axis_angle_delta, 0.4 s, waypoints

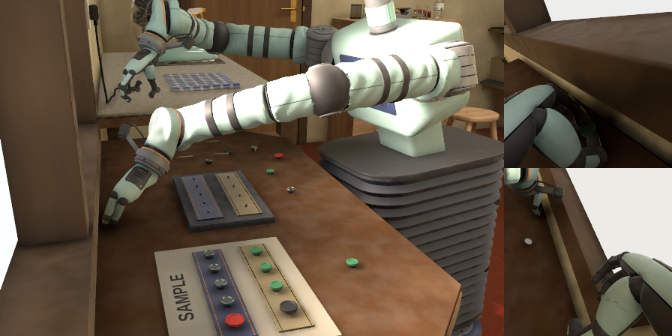R 680 -136 164, 1 0 -100, 91 42 1, 34, tips 12 8 93, 13 71 94, 6 36 62. L 814 145 12, 44 -25 -86, -50 -87 0, 7, tips 15 -25 89, 15 -52 91, 5 -37 60. Base. Camera 926 990 406, -40 -85 -34, -91 42 0

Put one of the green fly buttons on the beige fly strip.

right position: 0.0 0.0 0.0; gripper: 3.3; thumb: 0.0 0.0 0.0; index: 0.0 0.1 0.0; middle: 0.0 0.0 0.0
left position: -1.1 0.5 2.2; gripper: 0.0; thumb: 0.0 -0.4 0.0; index: 0.0 0.4 -0.1; middle: 0.0 0.0 -0.4
base: 0.0 0.0 0.0
